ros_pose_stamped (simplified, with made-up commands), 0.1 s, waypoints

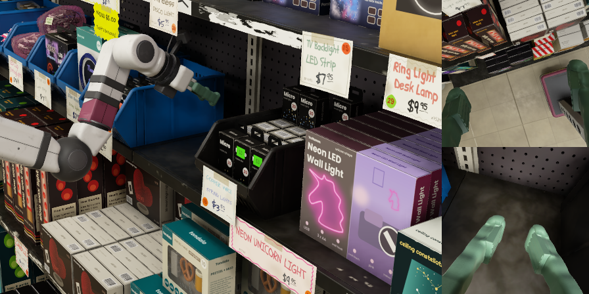R 662 -243 153, 83 4 -56, 2 -100 -4, 24. L 290 286 257, 43 -4 -90, -7 -100 1, 100. Camera -185 -1490 612, 54 76 -36, 82 -57 2
right_pose: {position: {x: 0.6616, y: -0.2429, z: 0.1531}, orientation: {x: -0.882, y: 0.001, z: -0.470, w: 0.022}}
right_gripper: {position: 0.0240}
left_pose: {position: {x: 0.2901, y: 0.2858, z: 0.2575}, orientation: {x: 0.974, y: -0.035, z: 0.222, w: 0.012}}
left_gripper: {position: 0.1000}

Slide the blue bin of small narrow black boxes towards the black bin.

right_pose: {position: {x: 0.6542, y: -0.1643, z: 0.1471}, orientation: {x: -0.887, y: -0.012, z: -0.462, w: 0.006}}
left_pose: {position: {x: 0.2890, y: 0.2844, z: 0.2582}, orientation: {x: 0.974, y: -0.036, z: 0.223, w: 0.012}}
